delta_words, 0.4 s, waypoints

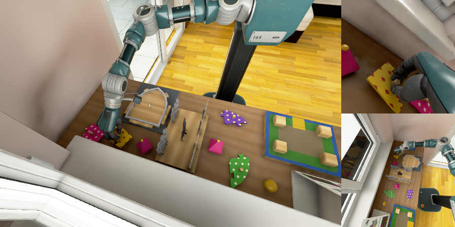R -259 611 295, -3 100 -6, -38 -7 -92, 6, tips 15 37 124, 24 57 125, 6 58 125, -10 40 62, -21 40 56. Base. Camera 669, -4 84 54, 100 5 0

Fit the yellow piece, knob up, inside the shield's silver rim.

R right 43 up 20 away 65 cw 26 tipright 1 close 6t501512496i499496498m500494498r500500496l500500497 B500500500
